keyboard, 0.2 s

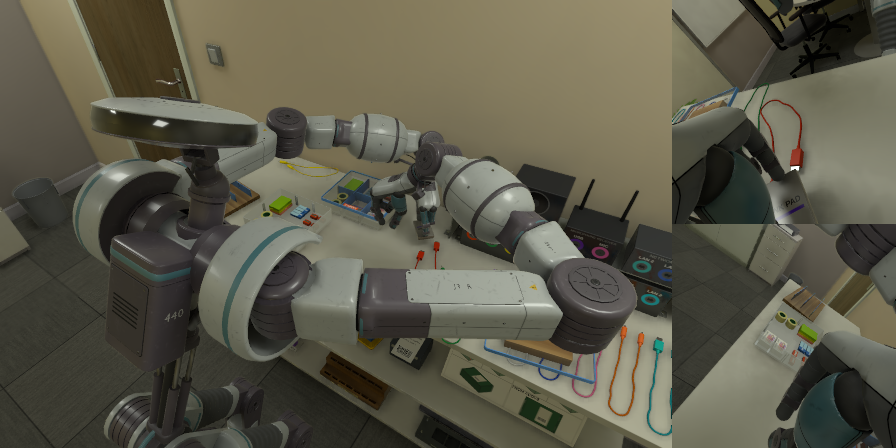R 110 739 869, 0 100 0, -82 0 57, 2, tips 21 42 153, 24 74 155, 9 54 93. L 242 877 1009, 0 100 0, -6 0 100, 37, tips 21 -18 153, 21 -97 155, 9 -55 79. Base. Camera 943, -3 65 76, 100 5 0

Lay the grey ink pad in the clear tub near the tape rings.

L> a20 r23 w3 e2 x15
